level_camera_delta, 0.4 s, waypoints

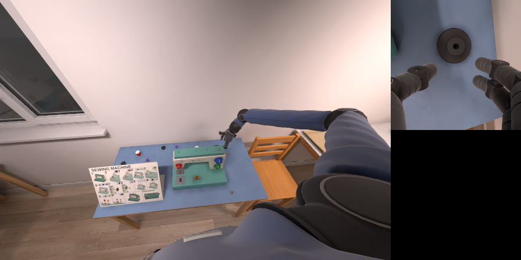R 237 873 710, -16 96 21, 15 -19 97, 55, tips 0 -39 176, 15 38 178, -15 38 178. Base. Head -20 45. Camera 1745, 0 71 70, 100 0 0

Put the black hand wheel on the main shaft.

R468535520477492482501t500500500i500501500m500500500 B500500500 E503499
